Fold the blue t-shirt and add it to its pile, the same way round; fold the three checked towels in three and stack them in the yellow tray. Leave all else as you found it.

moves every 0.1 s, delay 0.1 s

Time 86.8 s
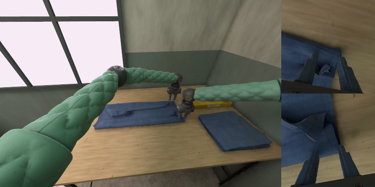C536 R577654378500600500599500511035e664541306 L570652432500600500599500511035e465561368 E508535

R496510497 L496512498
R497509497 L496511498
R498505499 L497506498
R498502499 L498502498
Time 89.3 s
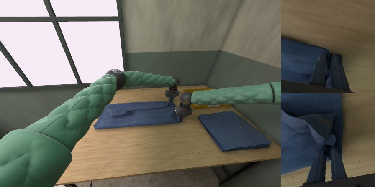C536 R574659378500600501599500511004e662545309 L568660431501600500599499511004e463566369 E508535

R494501499 L494501499
hold
L497502499
hold
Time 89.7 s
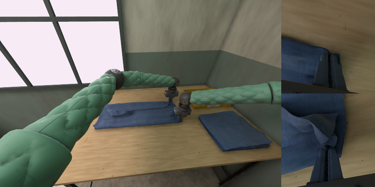C536 R573660378500600501599500511004e662545310 L566660431501600500599499512004e461566369 E508535

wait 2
R495498498 L495499499
R492495498 L491495499
R487489498500500499500 L486489498
R483482497 L482482498501501499500
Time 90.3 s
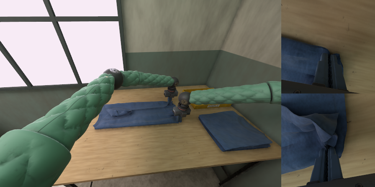C536 R571658377500600500599500511003e661545310 L564659431501600500599499512004e459565369 E508535

R479477496500500498500 L479477497
R477476496500500498500e484490515 L477475497500500498500
R476475497500500498500 L477475497500500498500e481490502
R477477497 L476477497
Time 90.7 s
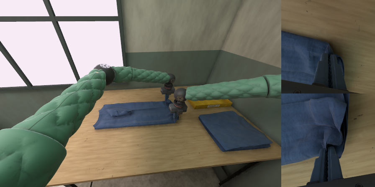C536 R562649376503600501599497511003e657540313 L556650430503600501599497511003e448560370 E508535

R477477497500500498500 L477475497500500499500
R477477497500500498500 L477477497500500498500
R476476496500500498500 L476476498500500498500
R476476496500500498500e480488515 L476476497500500498500
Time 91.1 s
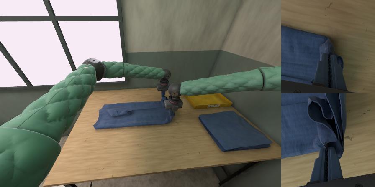C536 R553640374505600501599495511003e652535317 L546640429505600501599495511003e436553370 E508535

R477477497500500497500 L477477496500500497500
R476477497500500497500 L476476497500500497500e479493498
R475477497500500497500 L475477497500500497500
R477477497501500497500 L477477497500500497500
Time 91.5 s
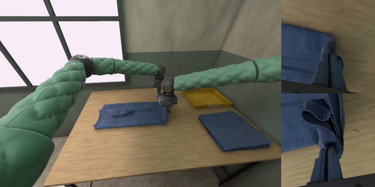C536 R544631373509600501599491511003e645528322 L537631428509600501599491511003e424548369 E508535

R478479497501500497500 L477479497500500498500
R481482497500500498500 L481481497500500498500
R485486498 L486486497
R491490498500500499500 L490491498500500499500
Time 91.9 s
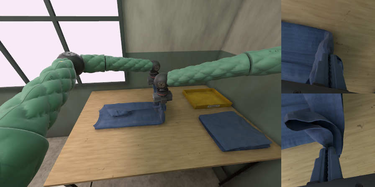C536 R535623372513599501599487511003e638523326 L529623427513599502599487511003e413544366 E508535

R496495499 L496495498
R499498499
hold
hold
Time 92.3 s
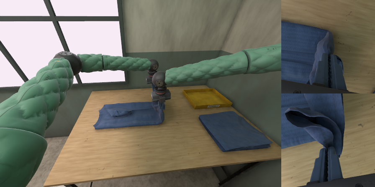C536 R534621372514599501598486511003e635521327 L527622427513599502599487511003e410544366 E508535

hold
hold
L500498499
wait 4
R497495498 L497495499
R494491497500500499500e491497505 L494491499500500499500e500501500
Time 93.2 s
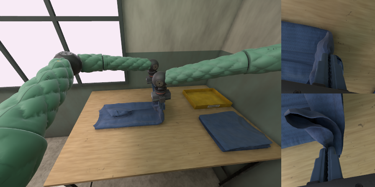C536 R534621372514599501598486511003e635521327 L527622427513599502599487511003e410544366 E508535

R488485496500500498500e486492507 L488484499500500498500e493498498
R483480495501500497500e482491508 L483479499501500497500e486498497
R478476495501500497500e479490509 L478476499501500497500e482499496
R476476494500500497500e477489510 L476476498500500497500e481500494
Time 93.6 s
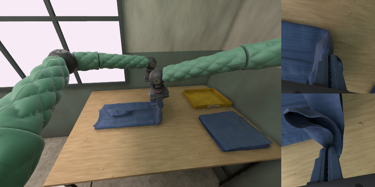C536 R529616371516599502598484511003e631516328 L523616427515599502598484511003e404540364 E508535

R475476495500500497500 L475475499500499496500e478499493
R475478495500500497500 L475478499500500496500e479500493
R474480494500500496500 L474480499500500496500
R473480494501500496500 L473481497500500496500
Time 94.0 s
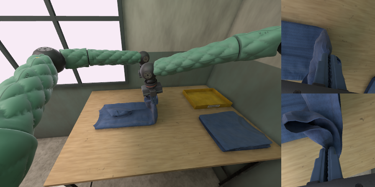C536 R519607369520598502597480511003e621509331 L513606427521598503597479511003e393538360 E508535

R471481494501500496500 L471482497500500496500
R471483494500500496500 L471483497501500496500
R473486495500500496500e466493511 L473485497501500496500e479504489
R477488495501500496500 L476487497500500496500e482503491
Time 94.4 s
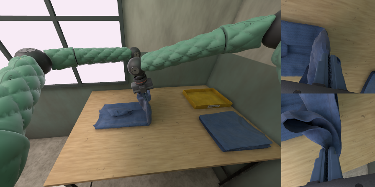C536 R507599367526596503596473511003e608504335 L501599426527596503596473511003e380538354 E508535

R483491496501500497500 L483491497
R489494497 L489494498500500499500
R496497499 L496496499
hold
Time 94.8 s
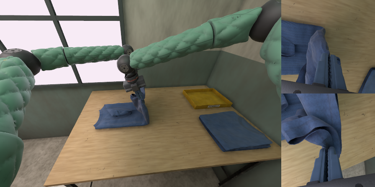C536 R500595366531595504594469511003e599500337 L493596425531595504594469511003e373538349 E508535

hold
hold
hold
hold
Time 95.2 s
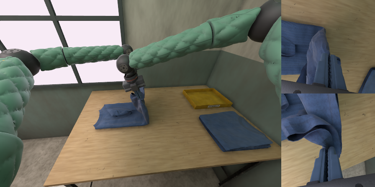C536 R499596366530595504595469511003e598500337 L492596425531595503595469511003e372538349 E508535

hold
hold
hold
hold
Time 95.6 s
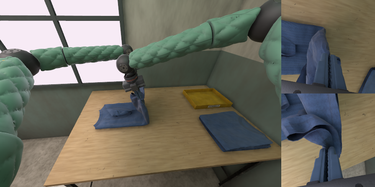C536 R499596366531595504595469511003e598500337 L492596425531595503595469511003e372538349 E508535

hold
hold
hold
R501498498
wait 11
R497501498500500499500 L498500498500500499500
R493503498 L493503498
